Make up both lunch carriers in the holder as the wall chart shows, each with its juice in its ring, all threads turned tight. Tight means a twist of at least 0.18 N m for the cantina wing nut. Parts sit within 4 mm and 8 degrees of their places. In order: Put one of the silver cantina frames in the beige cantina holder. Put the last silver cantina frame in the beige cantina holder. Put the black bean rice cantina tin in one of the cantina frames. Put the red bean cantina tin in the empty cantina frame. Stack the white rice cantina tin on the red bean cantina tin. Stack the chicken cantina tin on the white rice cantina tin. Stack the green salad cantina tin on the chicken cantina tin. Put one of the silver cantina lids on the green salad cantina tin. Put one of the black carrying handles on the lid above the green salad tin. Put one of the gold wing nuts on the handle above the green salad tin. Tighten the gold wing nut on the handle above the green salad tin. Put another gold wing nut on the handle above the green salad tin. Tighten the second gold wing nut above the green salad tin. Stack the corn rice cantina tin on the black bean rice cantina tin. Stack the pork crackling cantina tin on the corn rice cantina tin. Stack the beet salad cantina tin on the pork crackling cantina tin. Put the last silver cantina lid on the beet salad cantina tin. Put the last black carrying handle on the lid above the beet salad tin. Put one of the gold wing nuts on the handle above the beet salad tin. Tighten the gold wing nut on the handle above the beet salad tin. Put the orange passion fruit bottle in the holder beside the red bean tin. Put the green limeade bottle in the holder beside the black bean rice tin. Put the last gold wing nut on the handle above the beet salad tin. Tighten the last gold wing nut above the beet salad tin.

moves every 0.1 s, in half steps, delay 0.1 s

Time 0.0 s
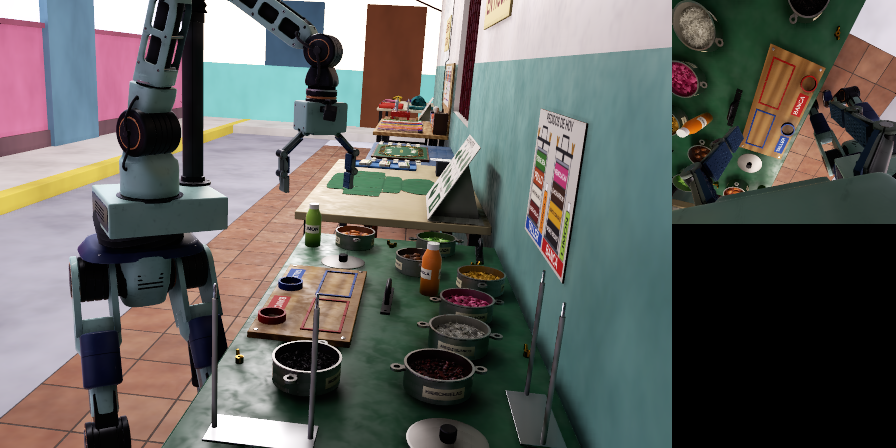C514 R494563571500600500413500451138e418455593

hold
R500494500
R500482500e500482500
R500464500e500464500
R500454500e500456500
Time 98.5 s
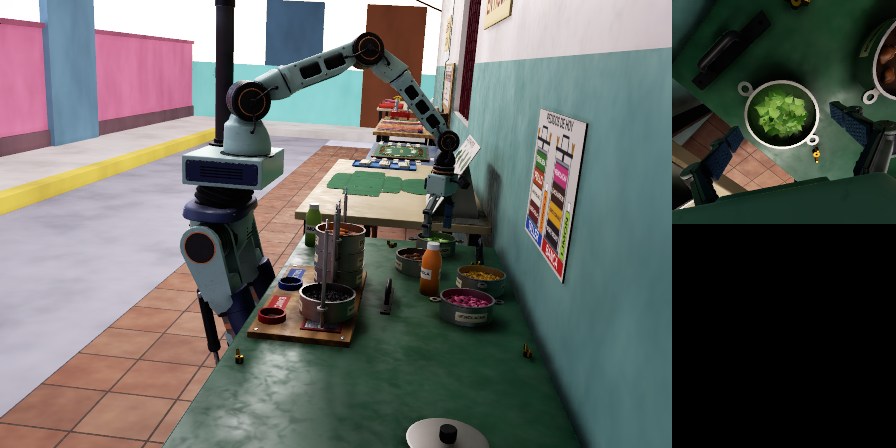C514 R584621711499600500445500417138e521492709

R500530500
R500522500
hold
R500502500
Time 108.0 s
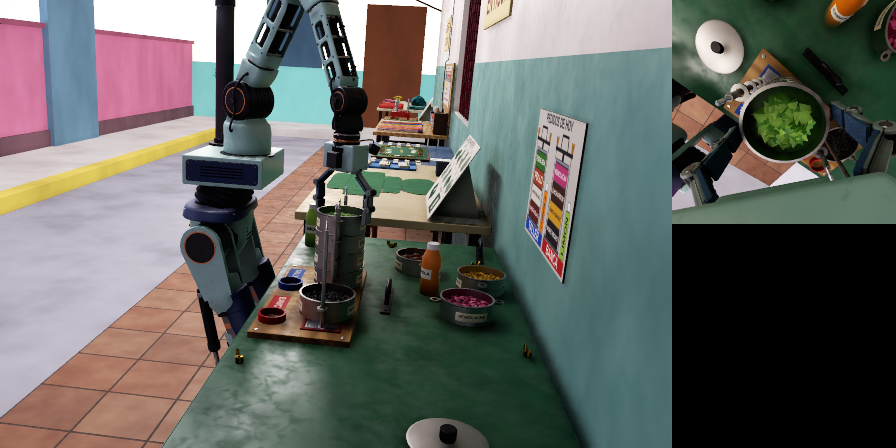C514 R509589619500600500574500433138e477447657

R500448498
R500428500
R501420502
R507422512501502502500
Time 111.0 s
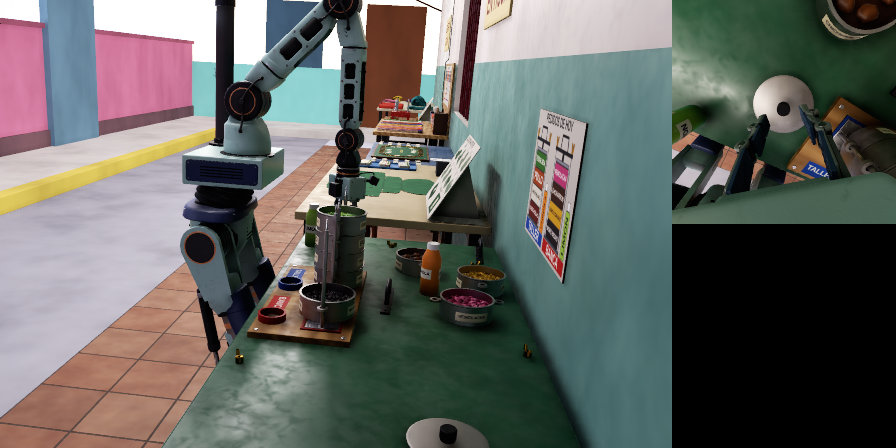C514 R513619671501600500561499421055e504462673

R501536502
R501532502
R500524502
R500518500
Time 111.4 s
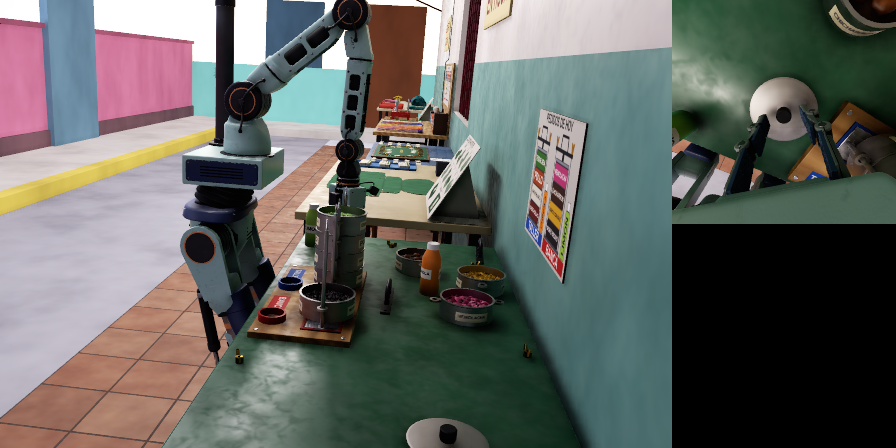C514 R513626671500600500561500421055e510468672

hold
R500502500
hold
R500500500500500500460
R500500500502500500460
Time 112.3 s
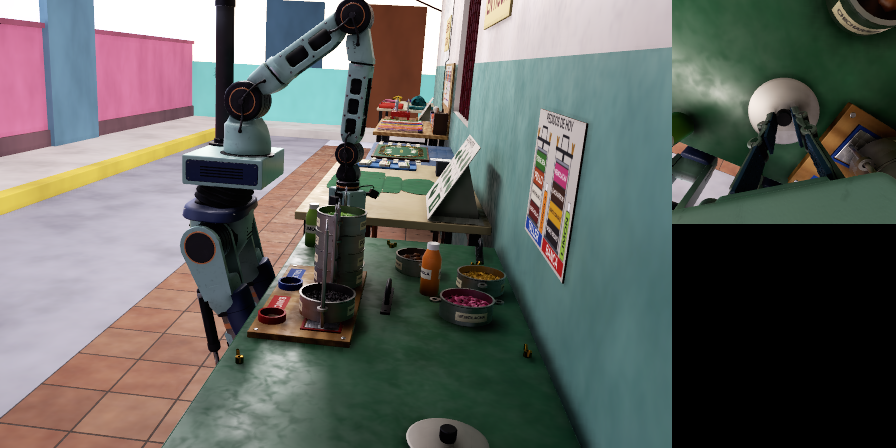C514 R513627671500600500561500421025e511469671

R500500500500500500500
hold
hold
hold
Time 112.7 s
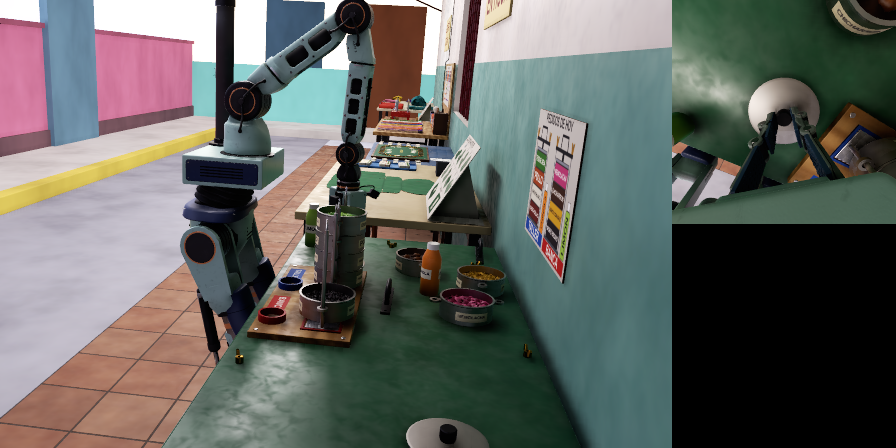C514 R513627671500600500561500421025e511469671

R498474500
R500446498
R505426495
R511418488
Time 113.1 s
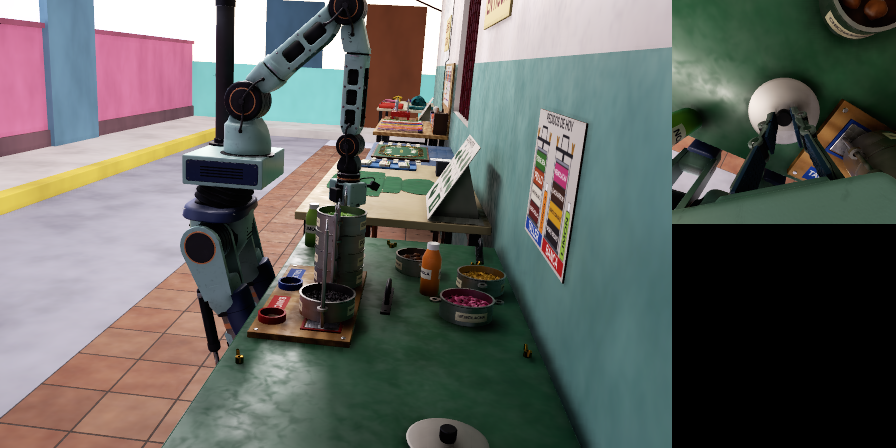C514 R513617671500600500561500421025e502460673

R520412478
R528406468
R534404463e421452514
R536406461e427462513
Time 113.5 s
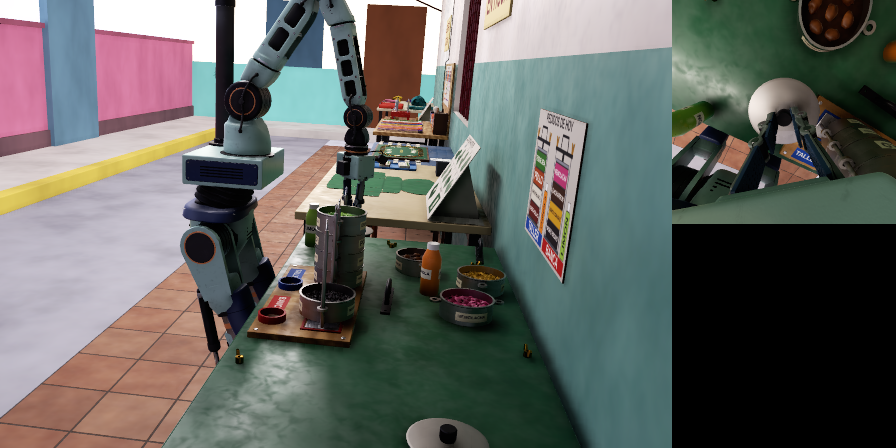C514 R519597664500600500561500421025e484447676

R536404461e432470509
R534404459e441476505
R531406454
R529408449
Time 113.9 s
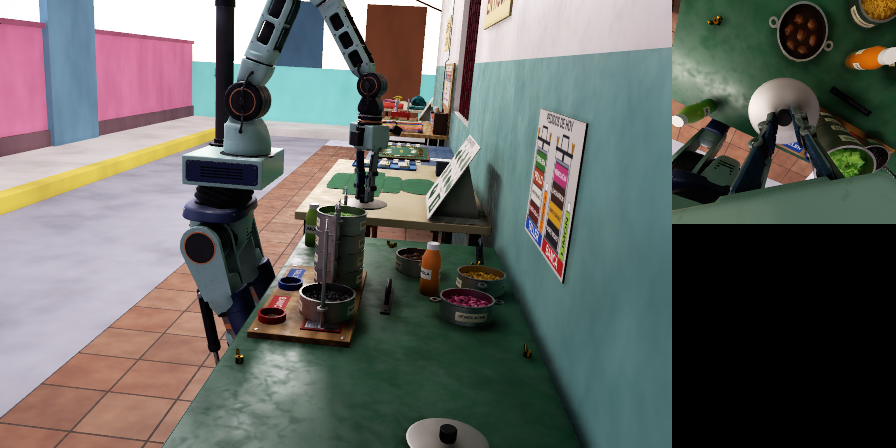C514 R526573654500600500561500421025e470441677

R523412440
R511422429
R493438416
R474458410
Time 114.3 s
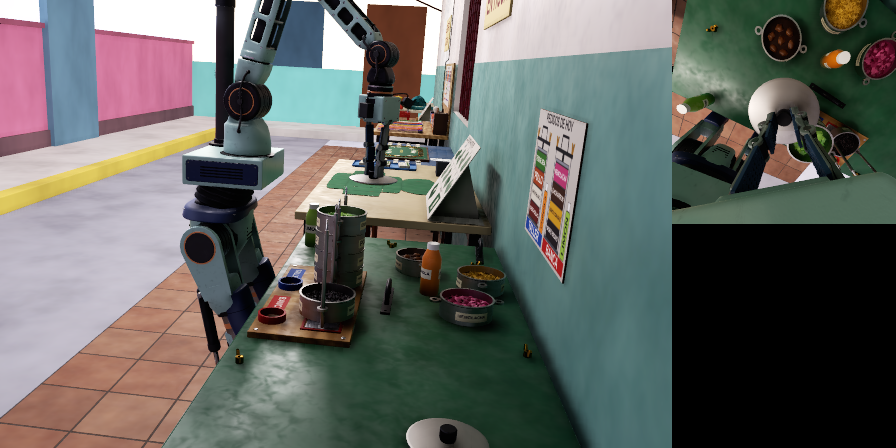C514 R527559641500600500561500421025e464440675

R451486414
R437508421
R435520435
R442522449
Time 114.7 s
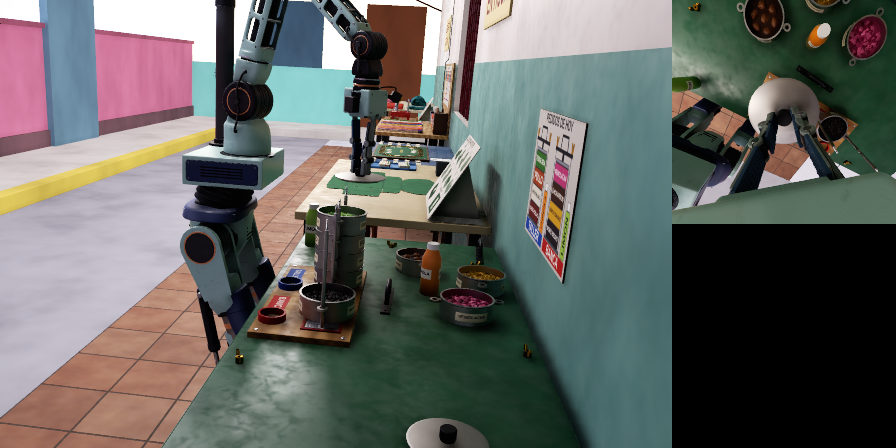C514 R515559624500600501561500421025e461439672

R458516467
R476510480
R490504491
hold
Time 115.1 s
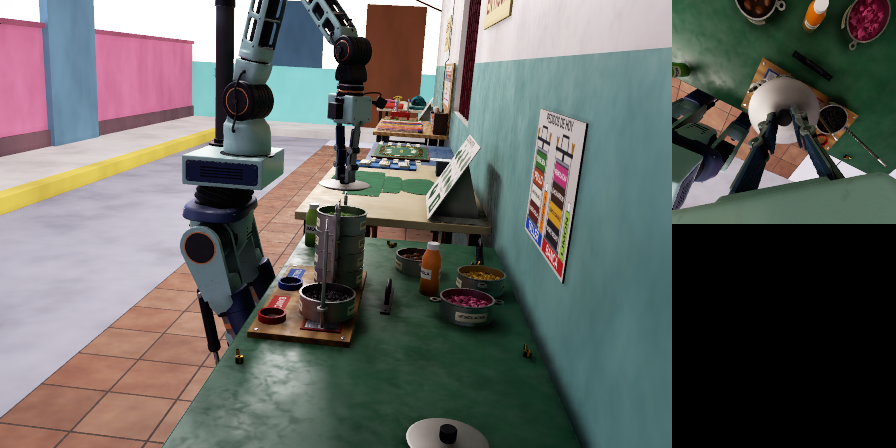C514 R509561619500600500561500421025e461439670

hold
hold
hold
R500500500
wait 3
R498510500
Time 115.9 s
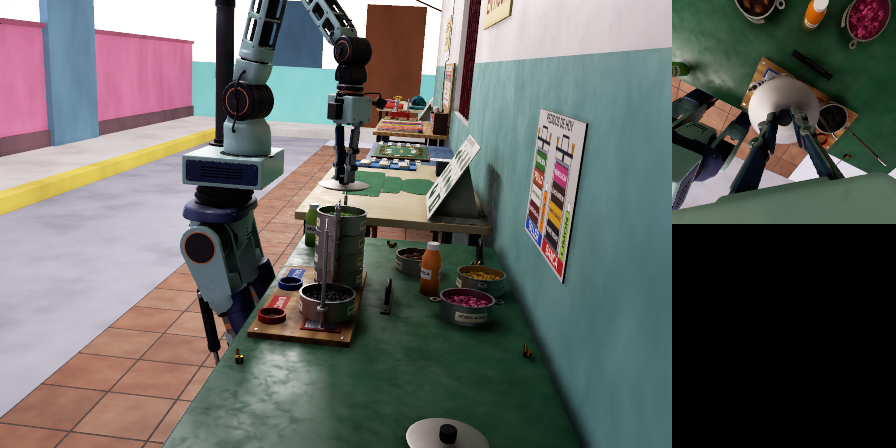C514 R509561619500600500561500421025e461439670

R498522500
R500534500
R500542502
R500544502
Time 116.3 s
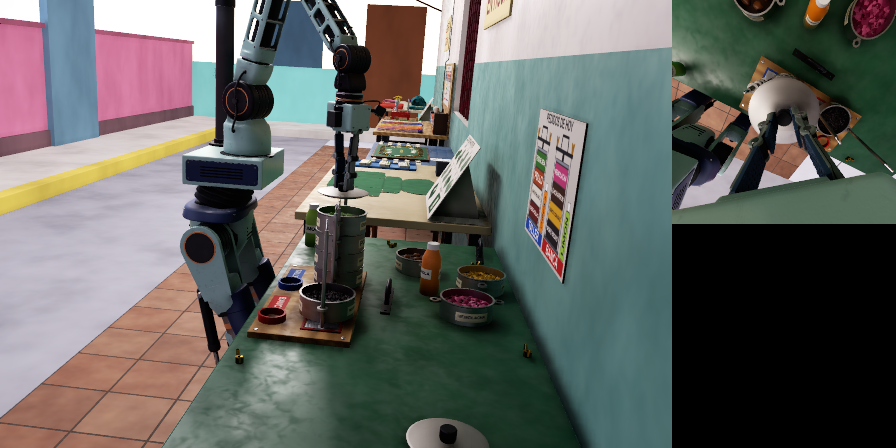C514 R508568619500600500561500421025e465441668

R500542500
R500532500
R500520500
R498514501
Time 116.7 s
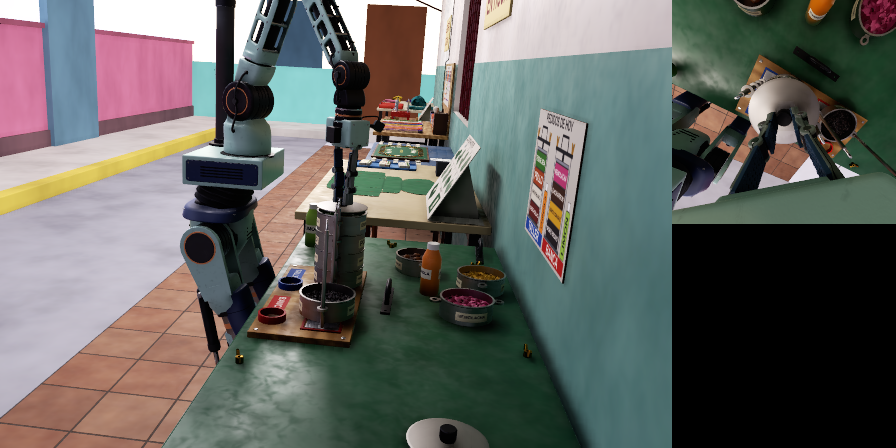C514 R509576619500600500561500421025e470443665

R500514500
hold
R500502500
hold
hold
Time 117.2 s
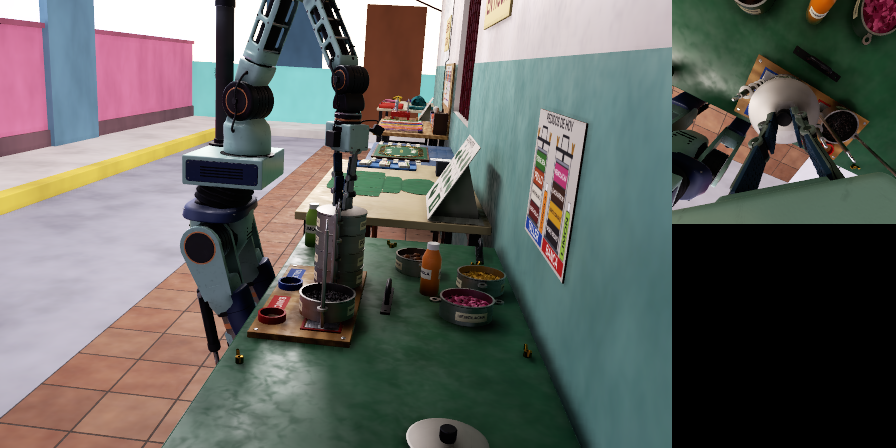C514 R509577619500600500561500421025e470443665

hold
hold
hold
R500502500500500500520
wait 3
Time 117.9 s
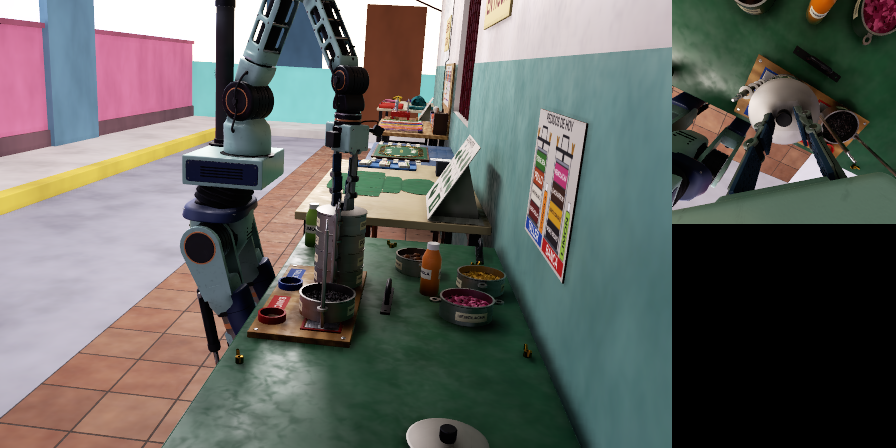C514 R509578619500600500561500421045e471443665

hold
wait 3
R500474500
R502448500500500498500
R514438511500498498500
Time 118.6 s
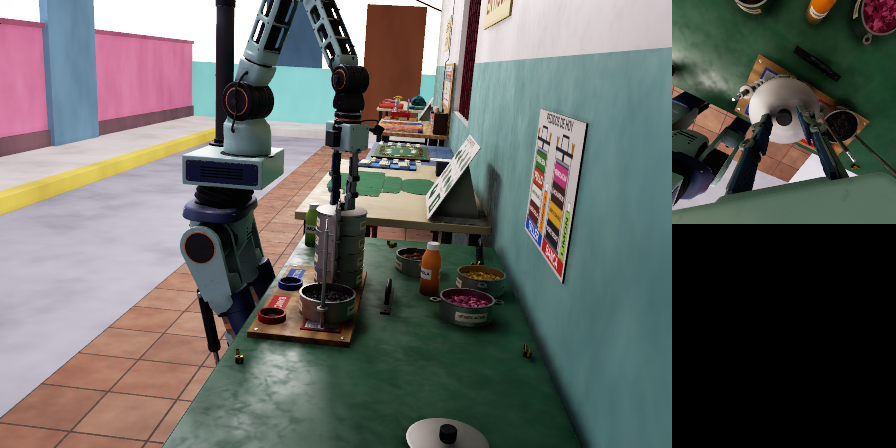C514 R509574619500600500561500421045e467442667

R529446525500494498500
R555468544500490498500
R574492559500486500500
R585512567502484500500
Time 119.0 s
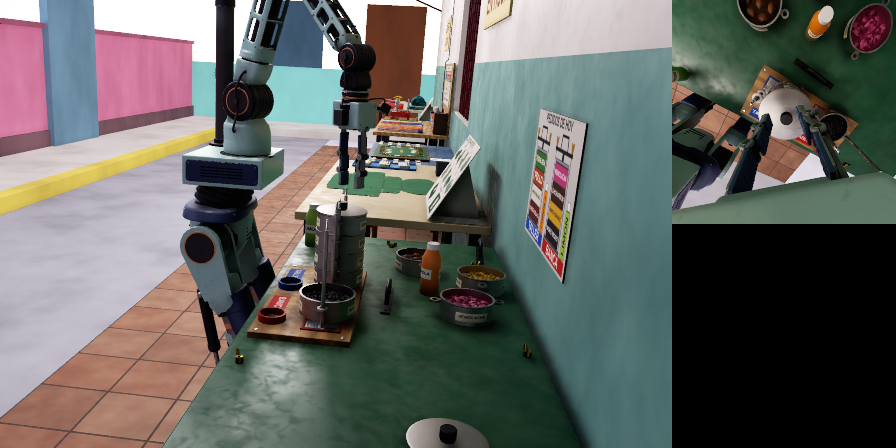C514 R519564628502600500567499426045e465440671

R585524567500484498500
R581532567501484496500
R579536566501486496500
R581540565501486496500
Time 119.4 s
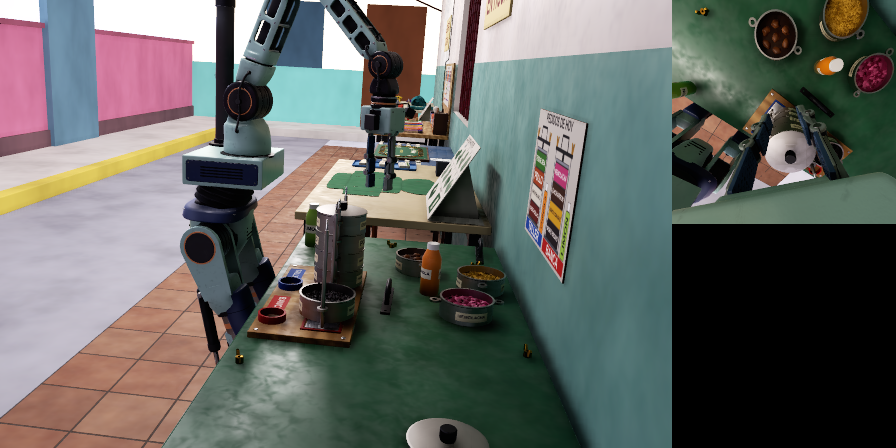C514 R535570641502600500574498433045e476444672

R579542564500484498500
R577544564500484498500
R579544564501486496500e563534519
R579542564499486496500
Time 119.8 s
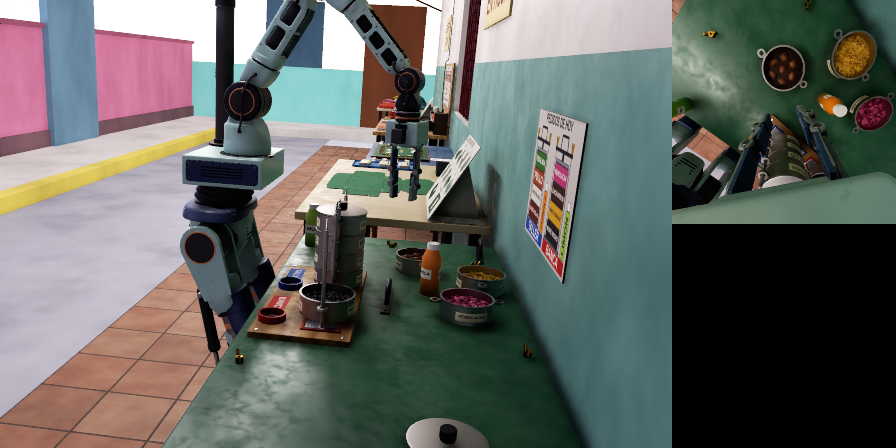C514 R553579655503600501581498442045e491451675

R579540564499486496500
R579542564501484496500
R579542564501484496500
R579542564499486496500
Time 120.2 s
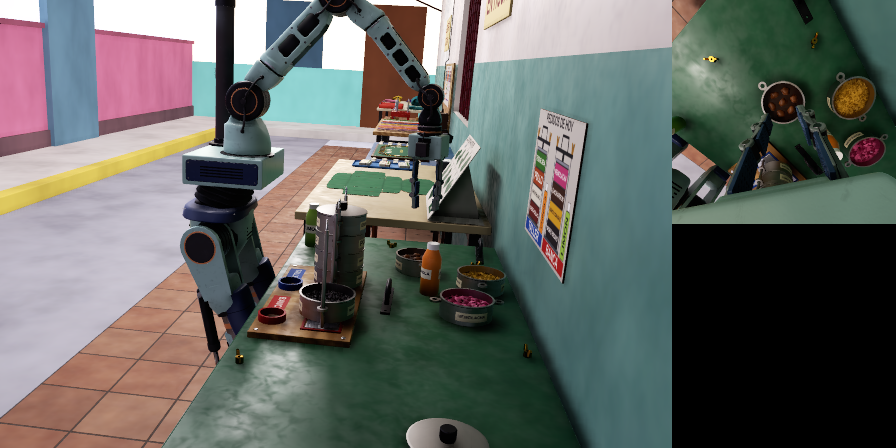C514 R570588669504600501587497451045e504462680

R579540564499486496500
R579542564501486496500
R581542565500484498500
R580542562499484498500
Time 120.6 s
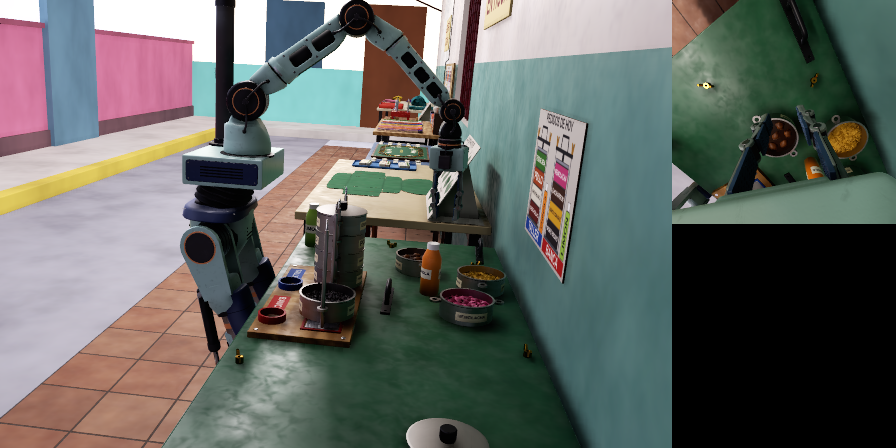C514 R588597683505600501592496461045e516476685

R579542564499486498500
R581542565499486498500
R580540562500486498500
R571536556501486496500
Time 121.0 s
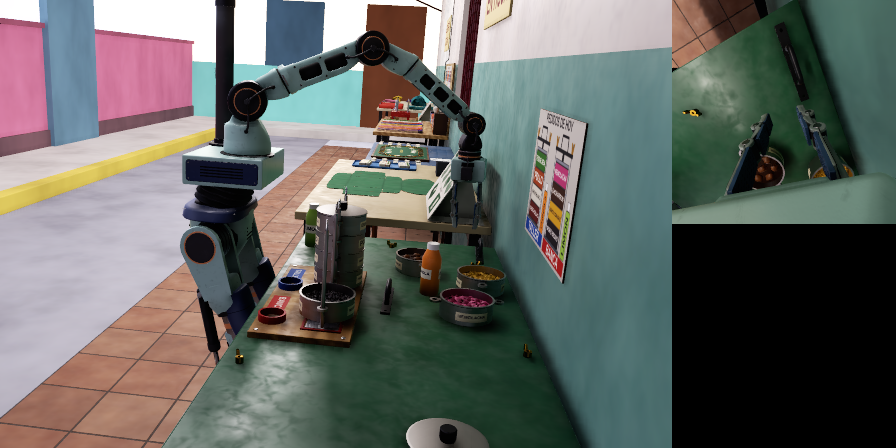C514 R605606697505600501596496472045e527497692

R559530545499488496500
R542522533
R526514519500496498500
R513506507
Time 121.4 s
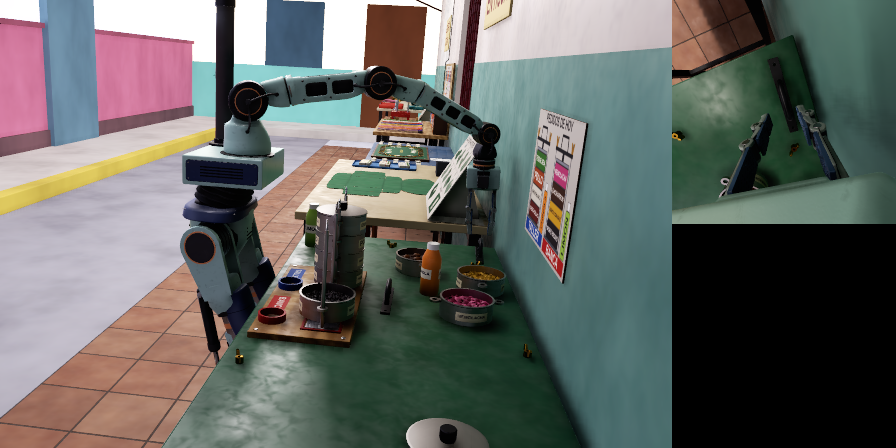C514 R617612707506600501598495479045e530515695

hold
hold
hold
hold
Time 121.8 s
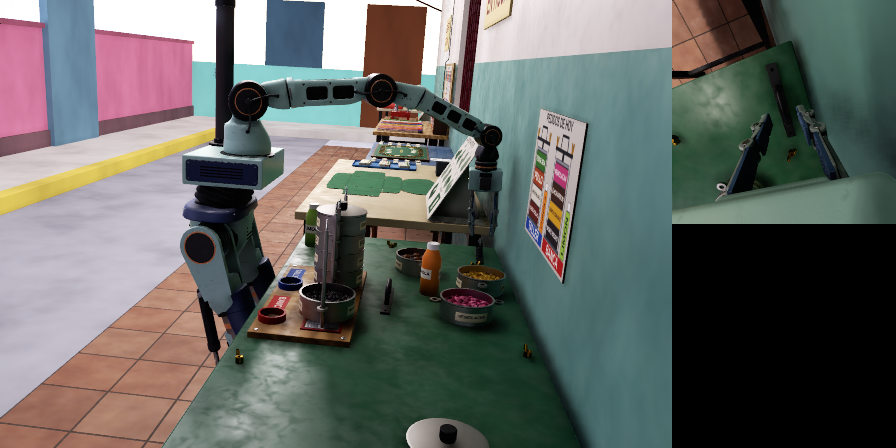C514 R617613707506600501598494480045e530515696

hold
hold
R503514503
R503530505
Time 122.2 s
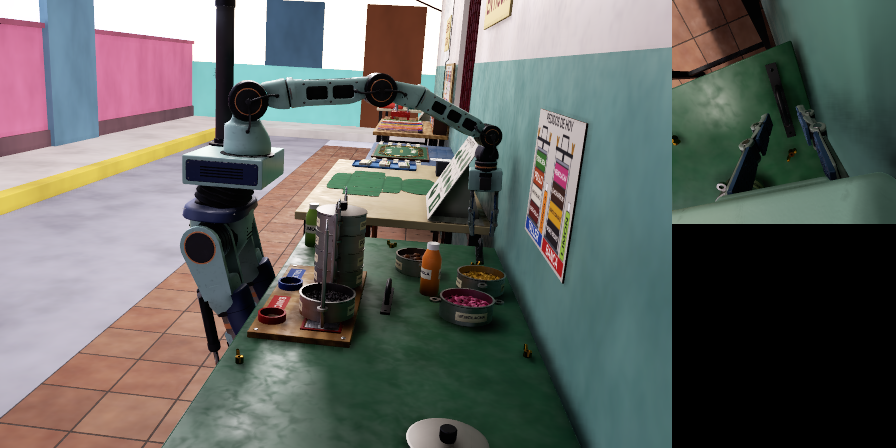C514 R618613707506600501598494479045e531517696

R501538504
R501532502
R500524502
R501516502
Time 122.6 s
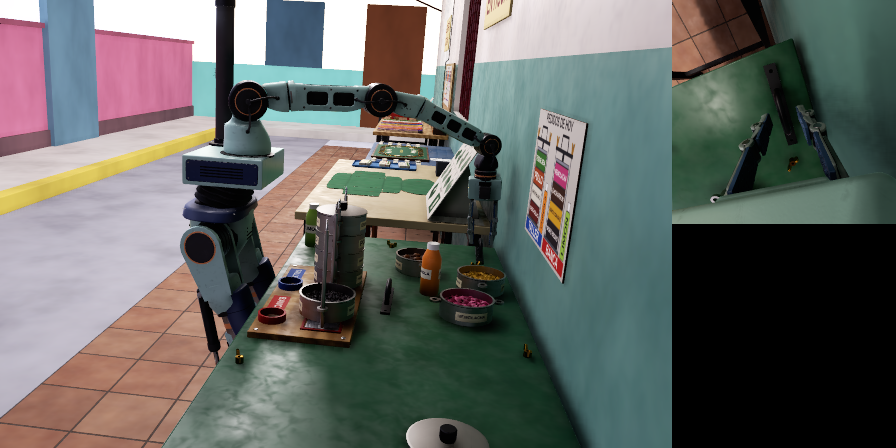C514 R618620708506600501598494479045e531523696

R500510500
hold
hold
hold
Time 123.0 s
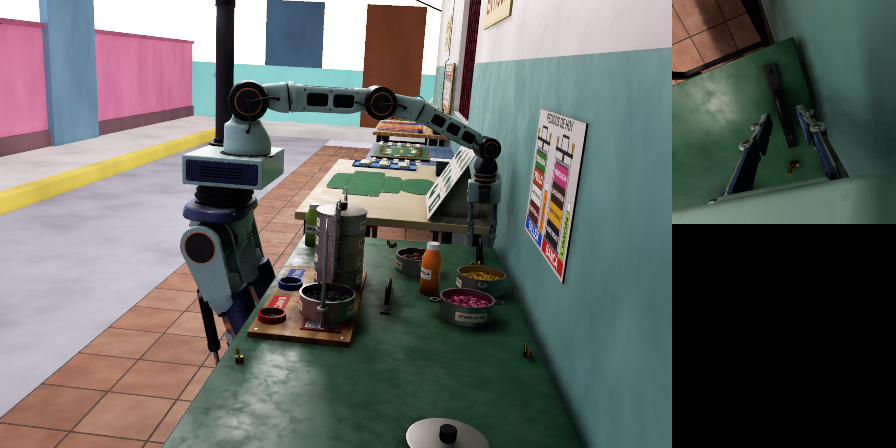C514 R618622708506600501598494479045e531524696

R502500500500500500460
R502500500500500500460
R500500500500500500460
R498500500500500500467
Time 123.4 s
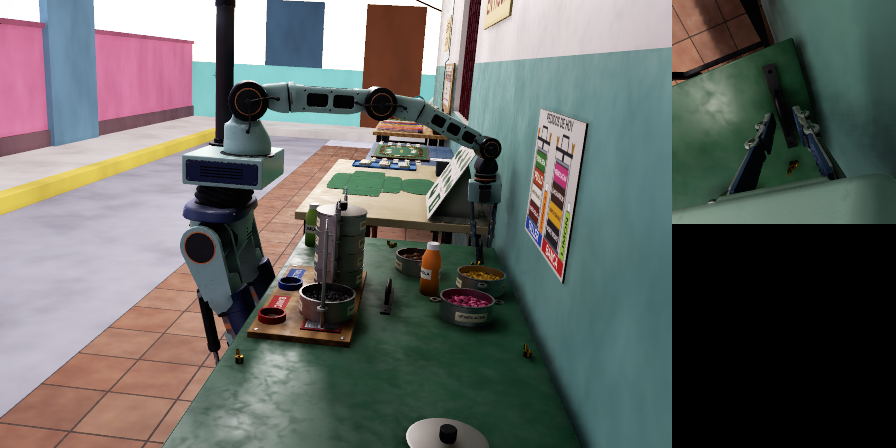C514 R618622708506600501598494479019e531524696

hold
hold
hold
hold
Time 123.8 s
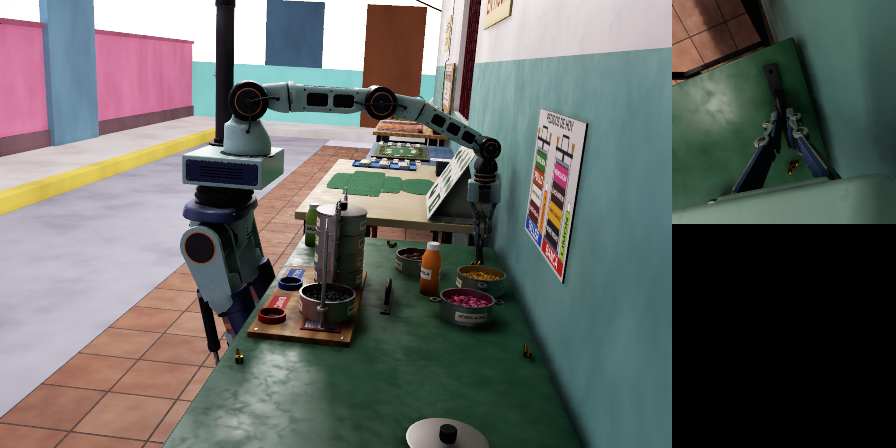C514 R618622708506600501598494479010e531524696

R500474500
R499446498
R484428488
R465432473
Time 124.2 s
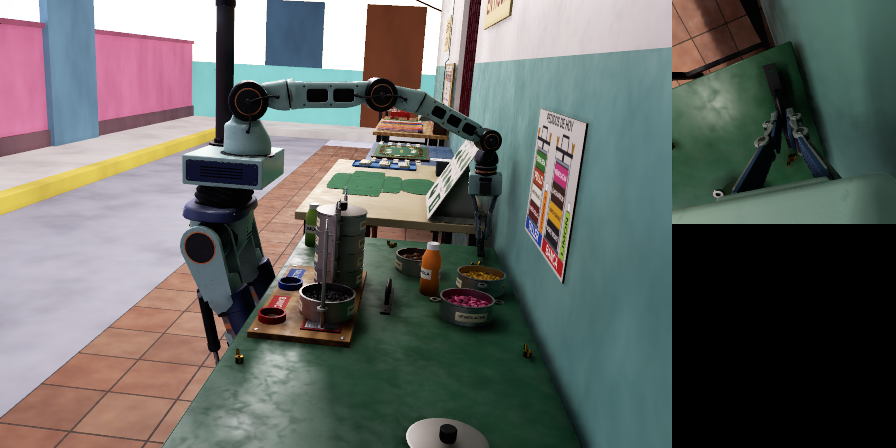C514 R617612707507600501598494479010e530513695

R443438454
R426450439500498502500e461378472
R419456435e456390471
R419458435499498504500e455408467
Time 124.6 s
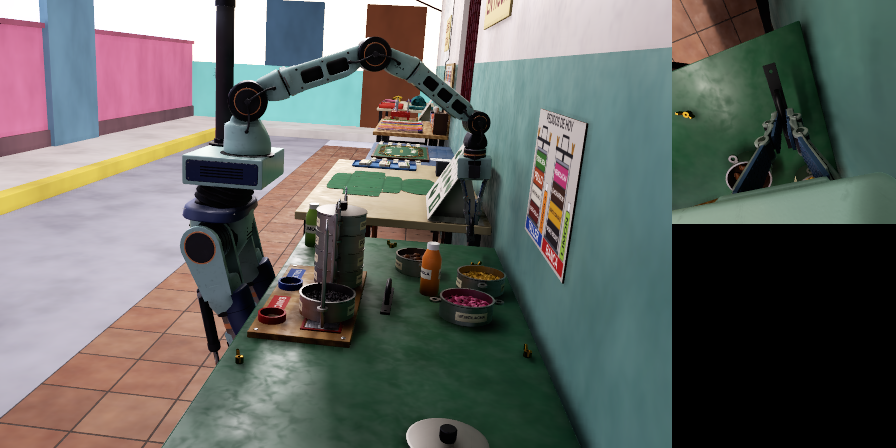C514 R602601695508600501598493480010e522486689

R419458433e451416466
R419458433501498502500e449424465
R419456433501498502500
R419456433
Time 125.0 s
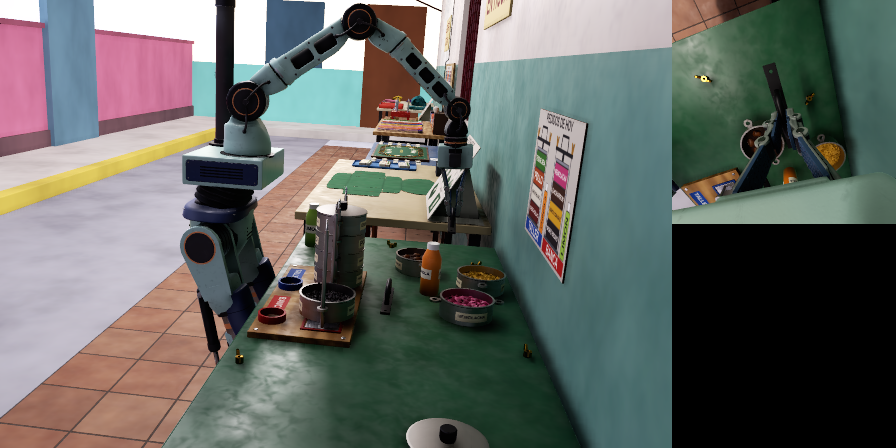C514 R583590679508600502598493482010e510468682

R419458433499498504500
R421458436
R423458436500498502500
R421458434500498502500
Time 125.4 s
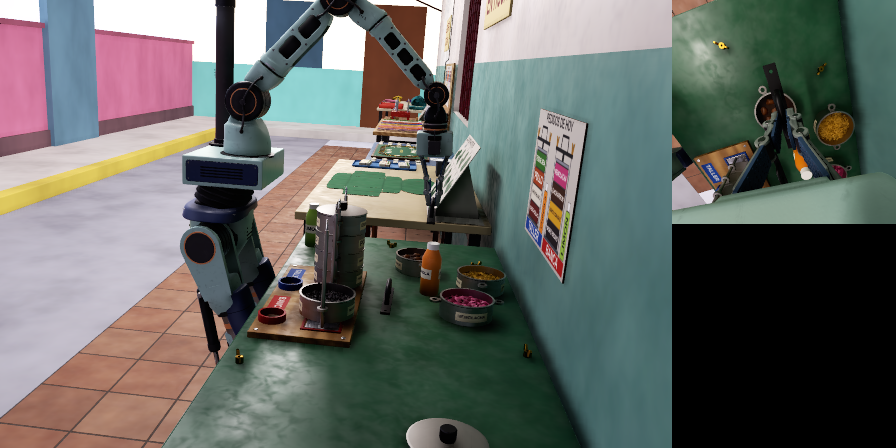C514 R567582666507600502598493483010e496455675

R421458434
R421458434500498502500
R421456434
R421456434501498502500
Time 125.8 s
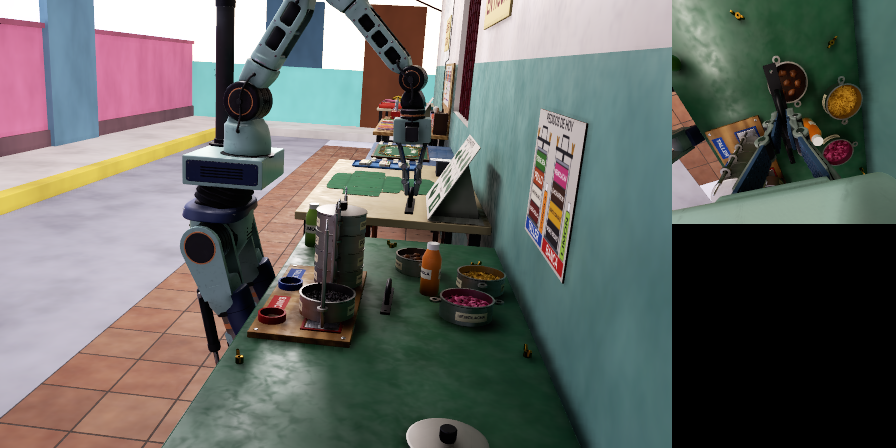C514 R550572652508600501598493484010e481446671

R421458434
R421458434499498504500
R423456436
R423458436500498502500
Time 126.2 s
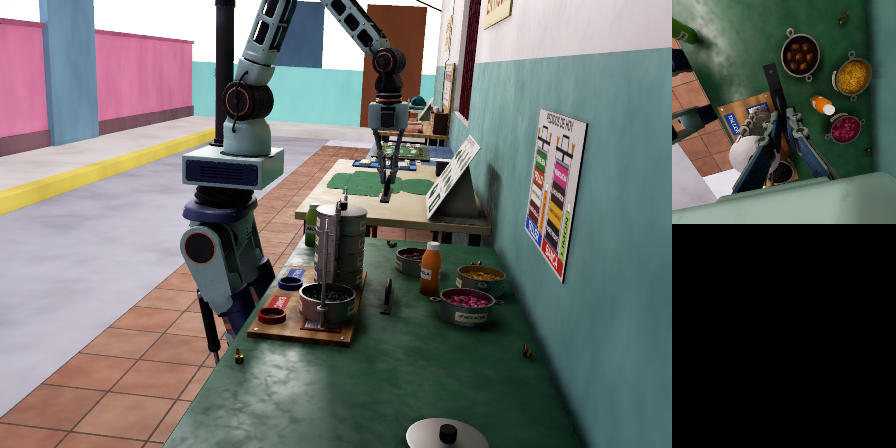C514 R533563638507600502599494486010e466441670

R419466433
R420474432500498502500
R428484438
R438492448500498502500
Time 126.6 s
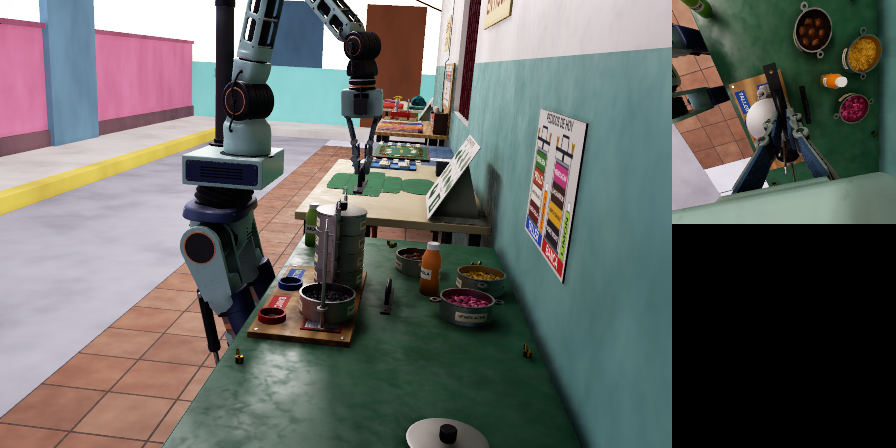C514 R514557622506600502599494487010e457439671

R455496465
R473498477
hold
R499500498
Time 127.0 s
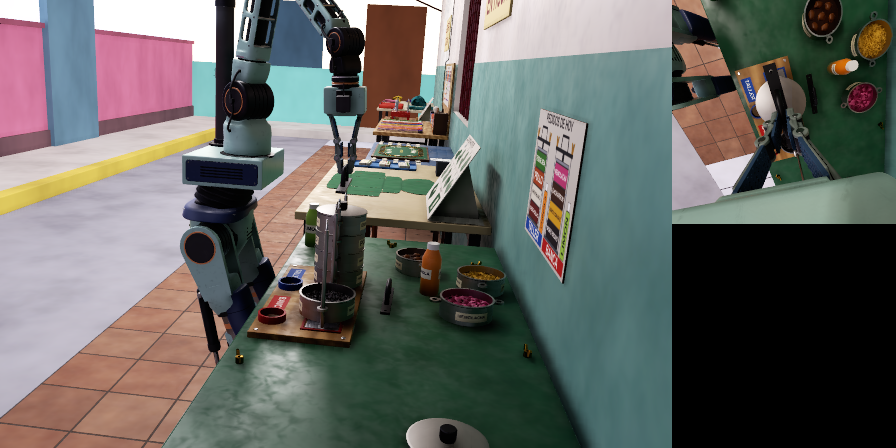C514 R509556618506600502599494488010e455438671

hold
hold
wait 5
R500510500
R500520502
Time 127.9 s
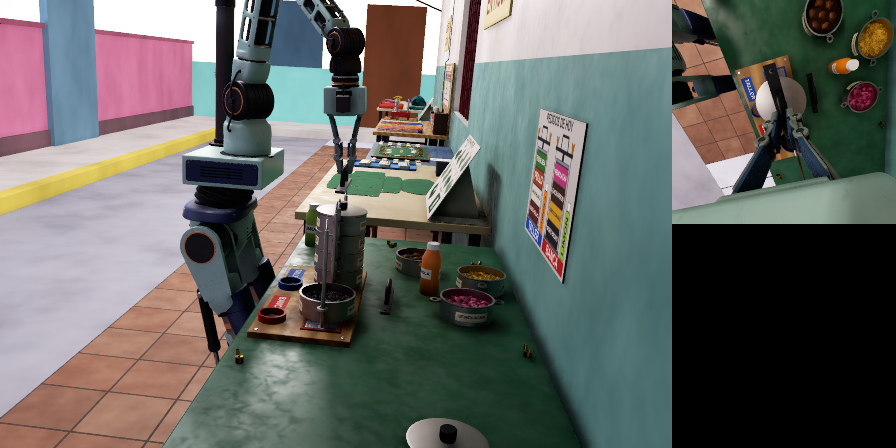C514 R509557618506600502599494488010e455438670

R500520502
R500514500
R498512500
R498512500
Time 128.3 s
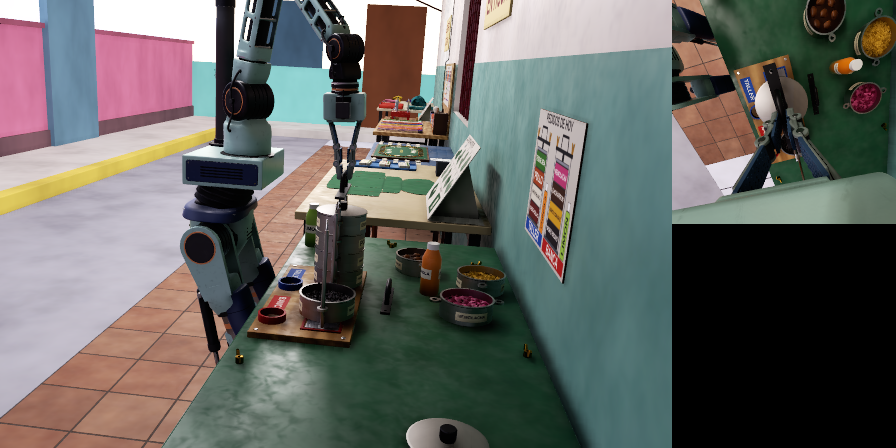C514 R509561618506600502599494488010e457439669

hold
R500502500
hold
hold
R500508500500498500500
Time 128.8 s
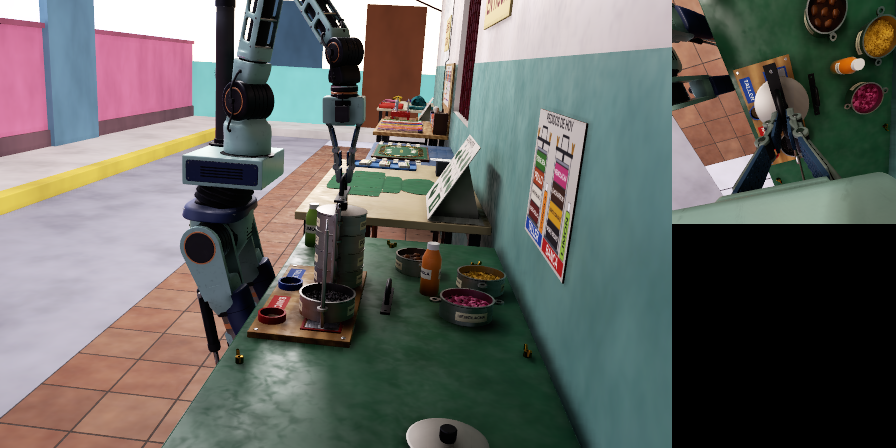C514 R508562618506600502599494487010e457439669

R500516500
R500520500
R500518500
hold
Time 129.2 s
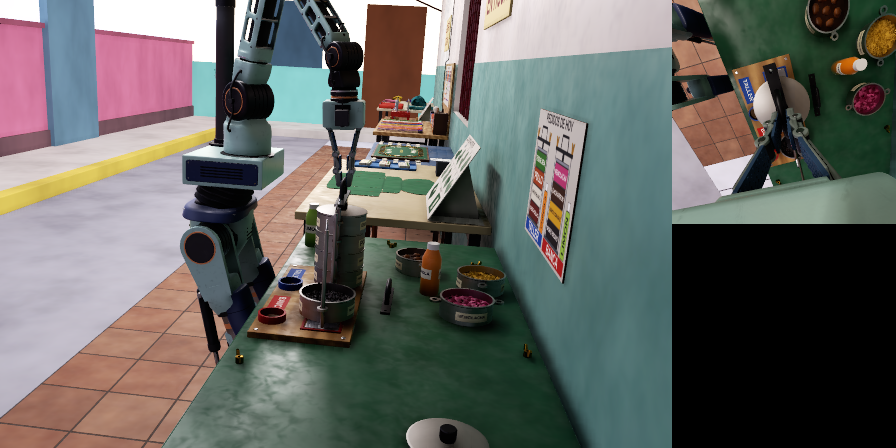C514 R509565618506600502599494488010e459440667

hold
hold
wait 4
R500504500500500500520
hold
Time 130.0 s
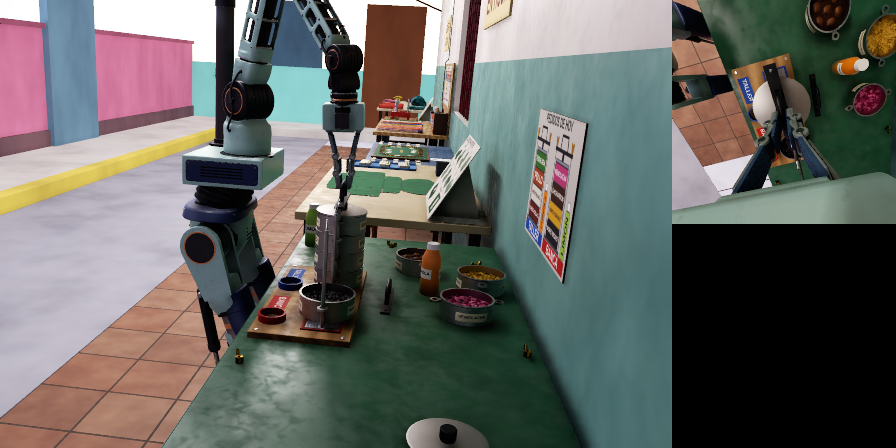C514 R509566618506600502599494488010e459440667

hold
hold
hold
hold
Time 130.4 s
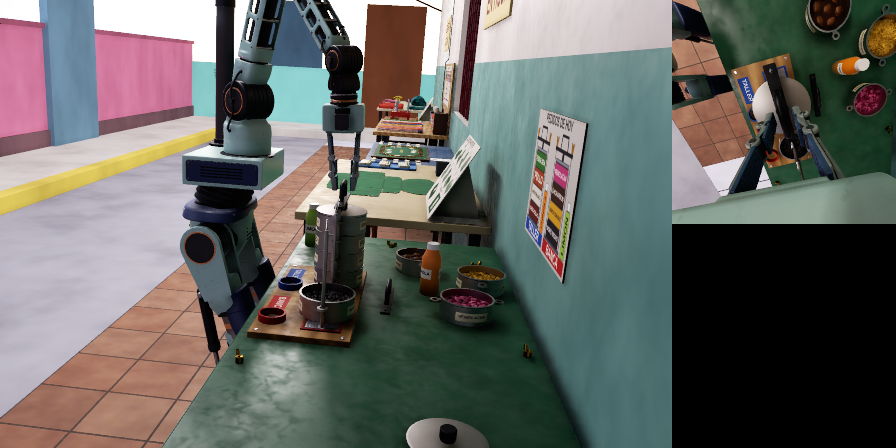C514 R509566618506600502599494488030e460440667

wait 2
R500474500
R500448502500500502500
R504436509500498502500
R509444521500496502500
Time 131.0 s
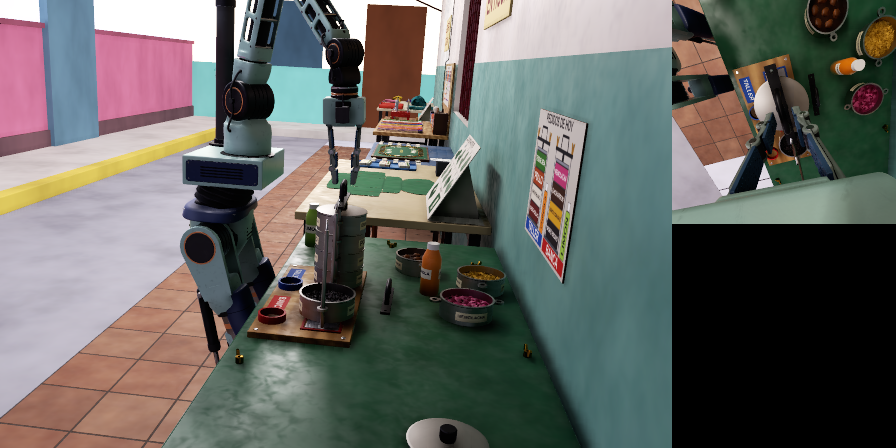C514 R508559619505600501599495489030e455438671

R522472546500488502500
R532502571500482502510
R537526587500478502500
R538538589500478502500
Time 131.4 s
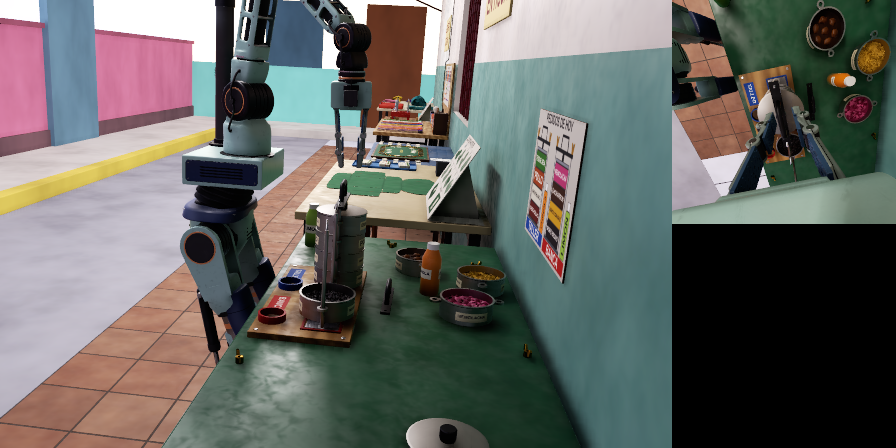C514 R514555631504600501600496499038e453438675

R537548587500478502500
R536554583500480502500
R534560582500480500500
R534562580500480500500
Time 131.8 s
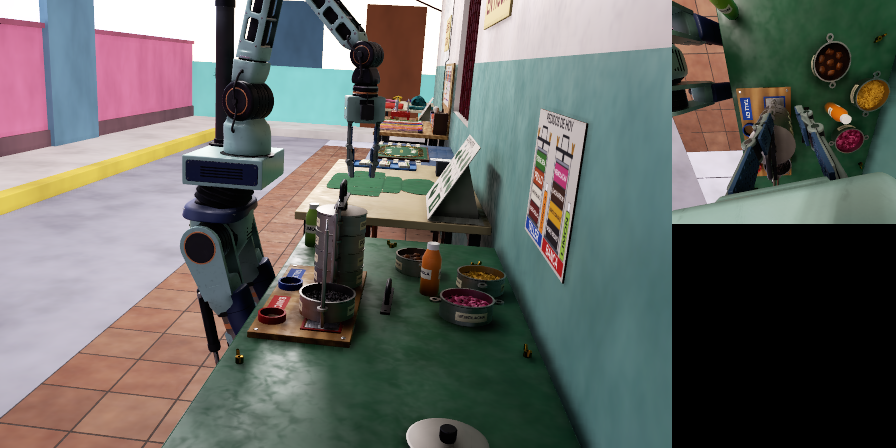C514 R522566649502600500599498515040e461439675

R534564580500480500500
R533564578500480500500
R532564580500480500500
R533562578500480500500
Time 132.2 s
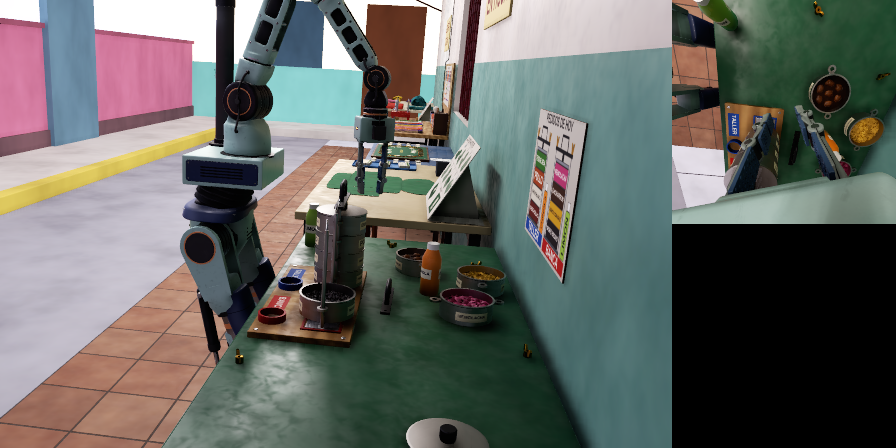C514 R530582669501600500595500532040e476444675

R535562578502480500500
R535562578502482500500
R534564580500482500500e571540538
R532562580500480498500e566542544
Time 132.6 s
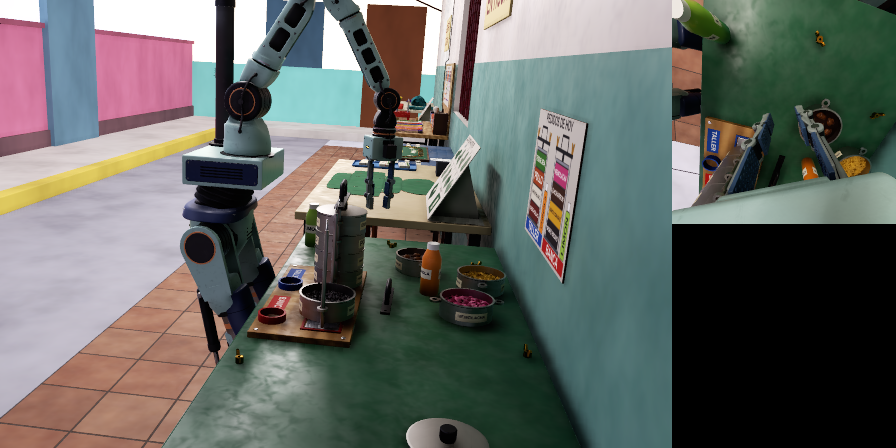C514 R538596687499600500589501545040e492452680

R533562578500480498500
R533562578500480498500
R535562578500480498500
R533562578502480499500
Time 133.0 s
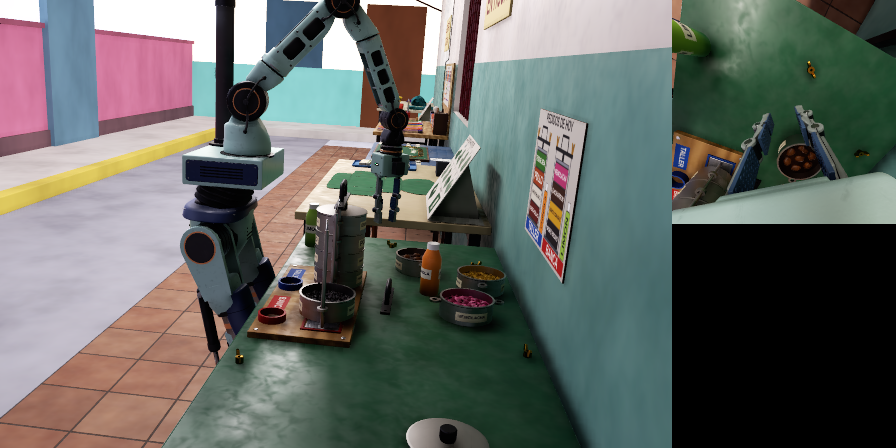C514 R545608702499600500582501557040e506463690

R529554569502482499500
R525544557500486498500
R517530541500490498500
R511518523
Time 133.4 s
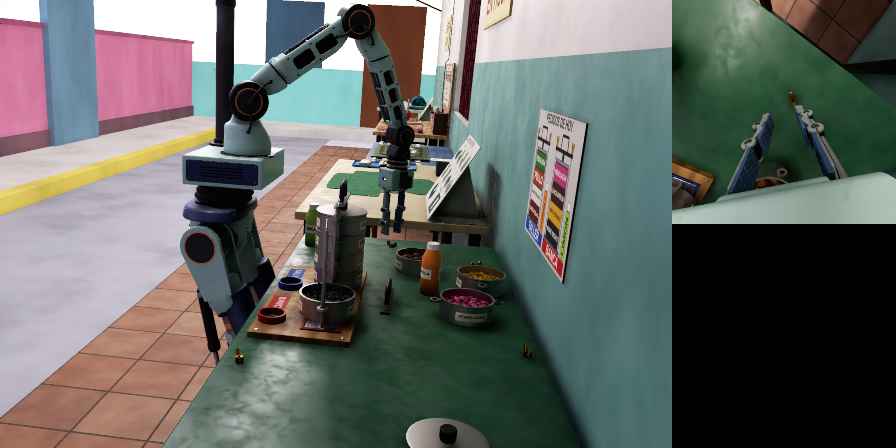C514 R551619716499600500575501567040e513473698

R506508510
R501502502
hold
R498500500500498500500
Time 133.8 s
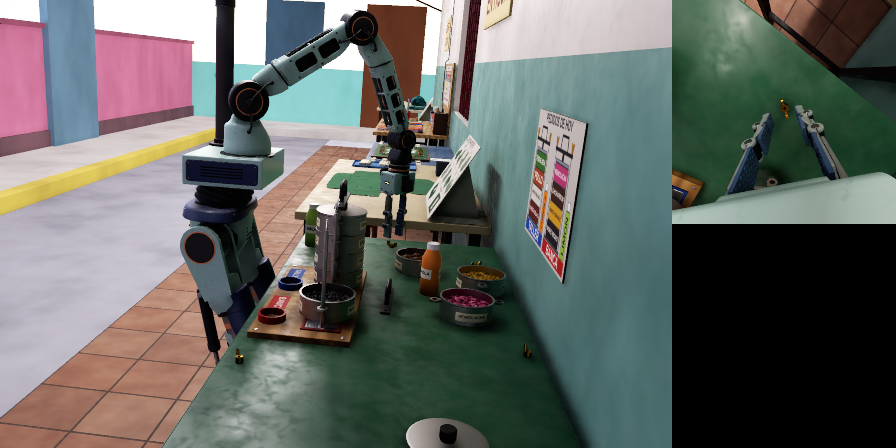C514 R552621718500600500574500567040e514474699

hold
R500500500500500500500
hold
hold
R500514502
